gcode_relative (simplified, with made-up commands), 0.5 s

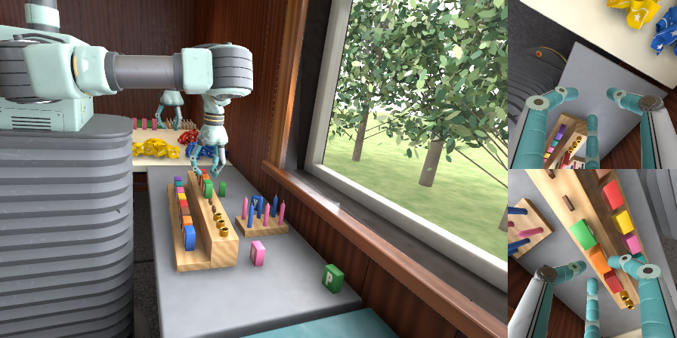R 444 -31 140, 1 0 -100, -46 89 0, 33, tips 0 -19 147, 31 18 147, -17 10 146. L 365 398 203, 0 0 -100, 54 84 0, 49, tips 0 33 146, 28 -17 147, -28 -17 147. Base. Camera 230 -884 427, 37 88 -29, 93 -36 11

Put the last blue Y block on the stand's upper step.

T1 G91 G1 X70.6 Y-6.5 Z-6.2 A-0.2 B-6.6 C14.3 S33.8
T2 G91 G1 X0.0 Y0.0 Z0.0 A0.0 B0.0 C0.0 S50.0
